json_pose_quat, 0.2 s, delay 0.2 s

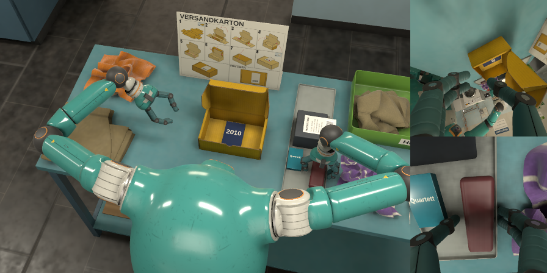R 368 -329 818, 0 2 -100, -5 -100 -2, 67, tips 0 -43 145, 12 41 147, -12 42 146. L 411 213 967, 0 -71 -70, 86 -36 36, 29, tips 0 24 145, 12 -23 146, -12 -23 146. Base. Camera -466 -176 2287, 52 16 -84, 22 -97 -5
{"right": {"position": [0.368, -0.329, 0.818], "rotation": [0.008, -1.000, 0.023, 0.001], "gripper": 0.067, "thumb": [0.000, -0.043, 0.145], "index": [0.012, 0.041, 0.147], "middle": [-0.012, 0.042, 0.146]}, "left": {"position": [0.411, 0.213, 0.967], "rotation": [0.333, 0.801, 0.459, -0.192], "gripper": 0.029, "thumb": [0.000, 0.024, 0.145], "index": [0.012, -0.023, 0.146], "middle": [-0.012, -0.023, 0.146]}, "base": [0.000, 0.000, 0.000]}

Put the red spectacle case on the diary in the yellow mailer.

{"right": {"position": [0.367, -0.330, 0.827], "rotation": [0.003, -1.000, 0.024, 0.003], "gripper": 0.050, "thumb": [0.000, -0.029, 0.146], "index": [0.012, 0.037, 0.146], "middle": [-0.012, 0.038, 0.146]}, "left": {"position": [0.411, 0.213, 0.968], "rotation": [0.333, 0.801, 0.458, -0.192], "thumb": [0.000, 0.023, 0.145], "index": [0.012, -0.022, 0.146], "middle": [-0.012, -0.022, 0.146]}}
